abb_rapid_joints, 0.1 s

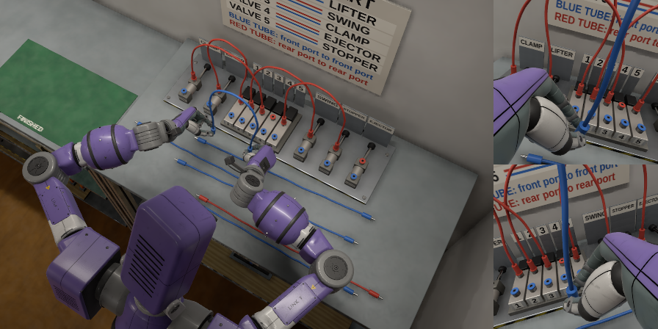R joints 114 26 -81 109 35 -74 128, 597 61 146, 31 63 -71, 90 -44 0, 2, tips 15 34 124, 16 58 126, 6 45 63, -11 43 55. L joints 106 68 -71 115 55 -49 99, 597 201 146, 31 -63 -71, -89 -45 0, 1, tips 12 -36 124, 16 -59 127, 7 -46 62, -11 -43 56. Torso joints 359. Base. Camera 16 -322 1482, 36 25 -90, 52 -86 -3
T_ROB_R: MoveAbsJ [114.1,26.2,-81.2,109.0,34.5,-74.1,128.1], vmax, fine, tool0;
T_ROB_R: g_MoveTo 1.8;
T_ROB_R: Set_thumb [15.1,34.5,124.5];
T_ROB_R: Set_index [15.7,57.8,126.1];
T_ROB_R: Set_middle [6.2,44.7,62.9];
T_ROB_R: Set_ring [-10.7,43.5,55.4];
T_ROB_L: MoveAbsJ [106.2,68.2,-71.3,115.2,54.9,-49.5,98.7], vmax, fine, tool0;
T_ROB_L: g_MoveTo 0.7;
T_ROB_L: Set_thumb [12.4,-36.4,124.3];
T_ROB_L: Set_index [16.4,-58.7,126.7];
T_ROB_L: Set_middle [6.8,-45.6,62.0];
T_ROB_L: Set_ring [-10.7,-42.8,55.7];
Set_torso [358.9];
Set_base [0.0,0.0,0.0];

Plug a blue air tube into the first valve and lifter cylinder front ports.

T_ROB_R: g_MoveTo 0.0;
T_ROB_R: Set_thumb [15.8,47.4,120.5];
T_ROB_R: Set_index [18.1,44.8,121.1];
T_ROB_R: Set_middle [6.1,44.8,63.3];
T_ROB_R: Set_ring [-10.7,43.6,55.4];
T_ROB_L: MoveAbsJ [106.2,68.2,-71.3,115.2,55.0,-49.5,98.6], vmax, fine, tool0;
T_ROB_L: g_MoveTo 0.0;
T_ROB_L: Set_thumb [16.4,-50.4,119.4];
T_ROB_L: Set_index [18.1,-44.8,122.1];
T_ROB_L: Set_ring [-10.7,-42.9,55.6];
Set_base [0.0,0.1,0.0];
